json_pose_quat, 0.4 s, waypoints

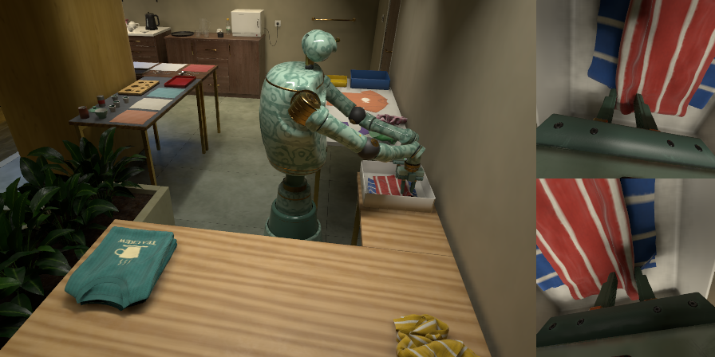R 541 -65 850, 1 -5 -100, 100 1 1, 30. L 538 88 847, 0 -5 -100, -100 0 0, 30. Base. Camera 132 -1625 1801, -14 85 -51, 99 16 0
{"right": {"position": [0.541, -0.065, 0.850], "rotation": [0.021, 0.702, 0.712, -0.016], "gripper": 0.030}, "left": {"position": [0.538, 0.088, 0.847], "rotation": [0.019, 0.708, -0.705, 0.017], "gripper": 0.030}, "base": [0.000, 0.000, 0.000]}

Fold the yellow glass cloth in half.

{"right": {"position": [0.575, -0.065, 0.855], "rotation": [0.078, 0.701, 0.708, 0.041], "gripper": 0.044}, "left": {"position": [0.572, 0.088, 0.851], "rotation": [-0.039, 0.704, -0.705, 0.073], "gripper": 0.044}}
